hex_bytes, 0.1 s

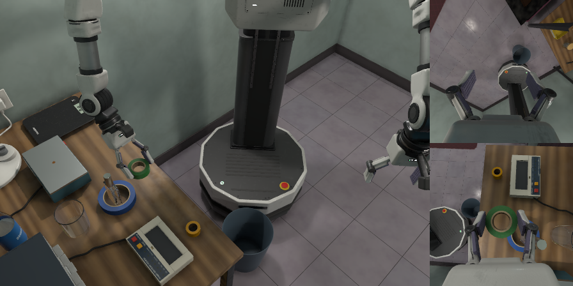R -210 828 624, 47 76 -44, -68 0 -73, 61. L 416 699 493, 0 100 0, -100 0 6, 96. Camera 973, 0 76 65, 100 -1 0

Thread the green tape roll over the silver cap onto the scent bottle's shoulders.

7E18CF77A7E0804828780800800800800800800000
